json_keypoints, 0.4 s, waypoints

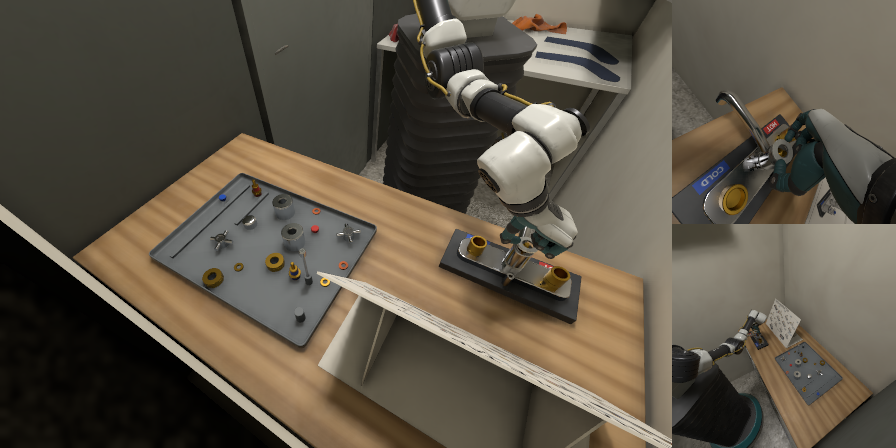R 607 -66 102, 0 0 -100, 29 96 0, 19, tips 17 23 107, 17 69 109, 6 44 64, -10 43 57, -22 41 52. Base. Camera 914 -444 589, -65 3 -76, 10 99 -4
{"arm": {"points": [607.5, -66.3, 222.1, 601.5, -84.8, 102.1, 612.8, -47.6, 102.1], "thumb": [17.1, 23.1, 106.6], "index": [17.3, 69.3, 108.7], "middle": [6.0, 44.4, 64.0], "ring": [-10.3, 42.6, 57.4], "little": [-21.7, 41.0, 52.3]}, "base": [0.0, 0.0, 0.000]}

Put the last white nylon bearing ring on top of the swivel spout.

{"arm": {"points": [607.8, -69.7, 214.2, 604.7, -81.4, 94.3, 611.4, -58.7, 94.2], "thumb": [16.9, 25.8, 105.1], "index": [18.0, 64.1, 106.9], "middle": [6.1, 44.5, 64.0], "ring": [-10.5, 42.0, 57.0], "little": [-21.3, 41.0, 52.2]}, "base": [-0.2, 0.1, 0.000]}
